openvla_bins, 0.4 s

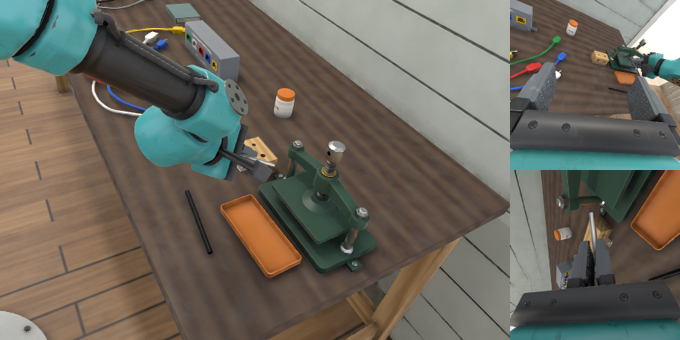R -19 -25 721, 50 15 85, -29 96 0, 7. L -378 -266 742, 93 7 35, 29 42 -86, 94. Camera 614, 11 -73 -67

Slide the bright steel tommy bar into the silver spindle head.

139 138 103 181 120 116 1 128 128 128 128 128 128 255
